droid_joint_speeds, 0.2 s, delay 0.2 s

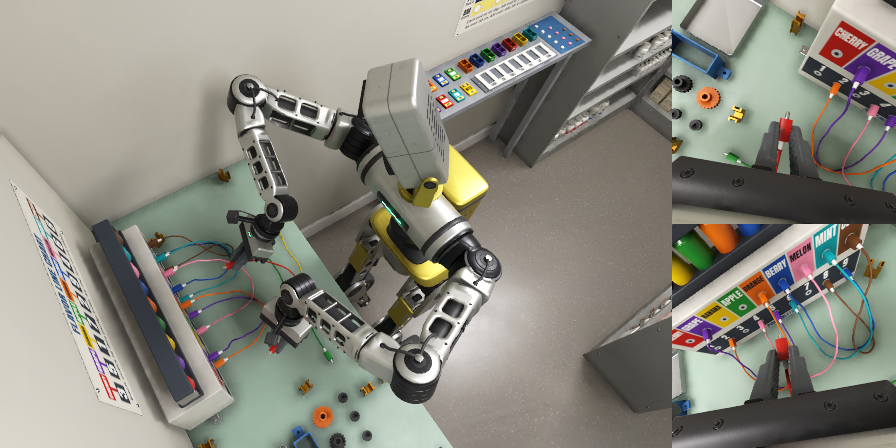R joints 117 42 -117 128 -122 73 -67, 466 -153 215, 66 -6 -75, -27 -95 -16, 14. L joints 107 23 -107 104 -102 79 -81, 485 75 185, 40 12 -91, 28 -96 0, 14. Torso joints 459. Base. Camera 561 346 1277, -31 -37 -88, -83 56 5

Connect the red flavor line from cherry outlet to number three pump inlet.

[0.00, 0.00, 0.00, -0.01, 0.01, 0.00, -0.01, 1.00, -0.23, -0.21, -0.01, -0.72, 0.01, -0.35, -0.92, 1.00, 0.000, 0.000, 0.000, 0.00]
